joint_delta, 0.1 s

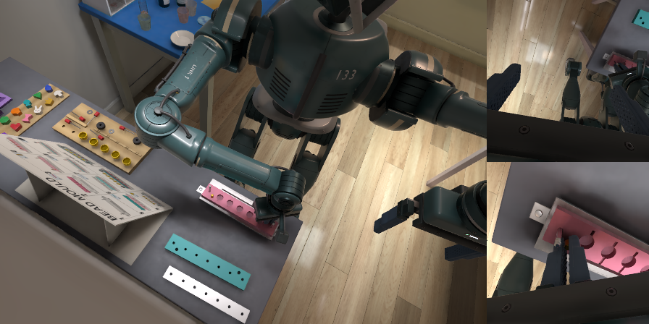R joints 86 9 -102 103 -97 78 63, 354 37 42, 1 1 -100, 52 -85 0, 5. L joints 128 49 -98 97 118 -108 51, 414 241 359, 0 1 -100, 0 -100 -1, 110. Torso joints 360. Base. Camera 635 -37 773, -50 -6 -86, -34 93 13

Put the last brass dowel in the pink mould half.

R497498496498499499499495 L501498500496501498499500 T499 B500500500
